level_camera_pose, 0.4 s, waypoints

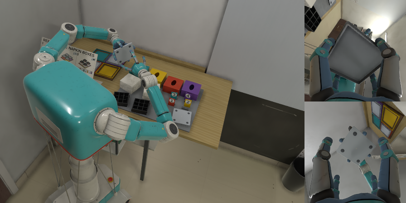R -33 893 1230, -47 6 88, -87 15 -47, 126, tips 0 -73 123, 73 0 123, 0 72 123, -73 0 123. L -88 900 1323, 50 5 -87, 80 -40 44, 119, tips 0 66 124, 66 0 123, 0 -67 124, -64 0 123. Base. Camera 2023, 7 70 71, 100 -9 0
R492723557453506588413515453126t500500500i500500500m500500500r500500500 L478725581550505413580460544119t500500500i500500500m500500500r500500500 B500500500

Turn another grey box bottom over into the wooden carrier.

R508723537459549577416513447126m500499500 L468738594558542430581478554104t500495501i488502502m500510502r511502502
